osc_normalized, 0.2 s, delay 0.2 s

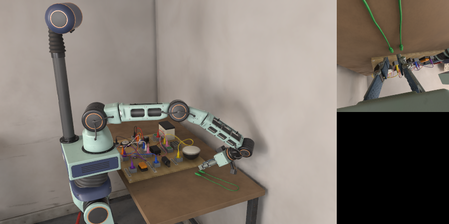R 541 -77 49, -34 72 -61, -91 -42 1, 28. Base. Camera -200 -1309 873, 38 86 -35, 91 -41 -1

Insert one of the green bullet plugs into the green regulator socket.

[-0.009, 0.000, -0.064, -0.003, -0.004, -0.002, 0.71, 0.000, 0.000, 0.000]
